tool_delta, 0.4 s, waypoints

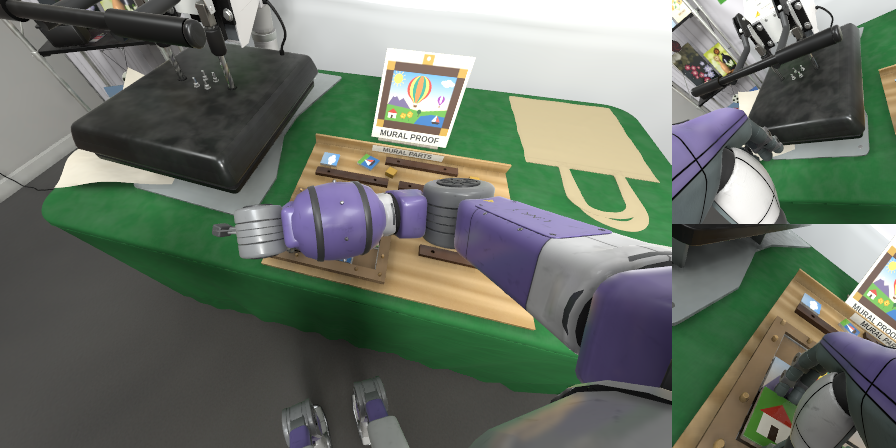R -95 484 282, 0 100 0, 26 0 96, 48, tips 15 13 125, 24 75 126, 6 77 125, -10 43 56. L -303 112 120, 0 100 0, 28 0 -96, 96, tips 15 12 123, 21 -106 124, 4 -106 125, -13 -107 122. Base. Head -16 57. Camera 520, 0 84 55, 100 0 0

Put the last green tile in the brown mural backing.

R500500496500500500505t500497499i500502500m500503500r500500500 L500500500500500500500 B500500500
